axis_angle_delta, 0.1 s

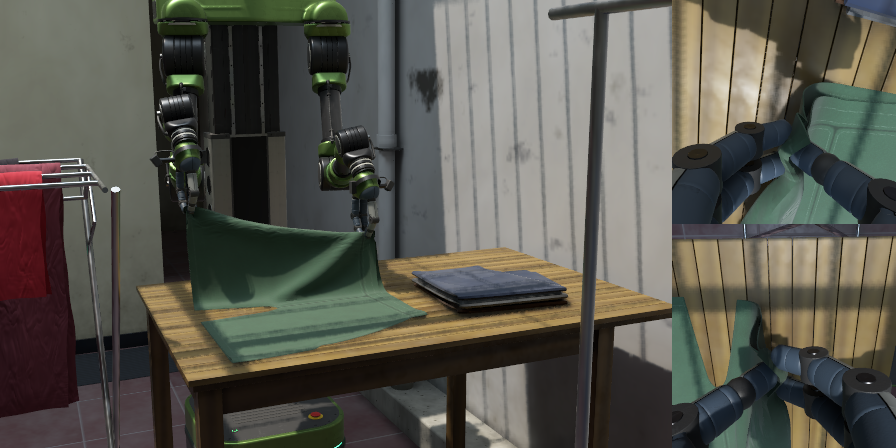R 549 -314 1034, 0 0 -100, -100 -8 0, 0, tips 0 -12 144, 12 0 145, -12 1 145. L 607 117 947, 0 0 -100, 100 9 0, 0, tips 0 12 144, 12 -4 146, -12 -3 146. Base. Camera 2381 -652 1328, -92 36 -18, 36 93 -1

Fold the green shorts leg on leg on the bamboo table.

right position: 3.5 0.0 1.5; rotation: 0.03 0.06 1.00 1.0; thumb: 0.0 2.4 -1.3; index: 0.0 -1.8 -1.0; middle: 0.0 -1.8 -1.0
left position: 2.1 0.0 0.9; rotation: 0.40 -0.75 0.53 0.6; thumb: 0.0 -2.5 -1.4; index: 0.0 2.0 -1.2; middle: 0.0 1.9 -1.1
base: 0.0 0.0 0.0
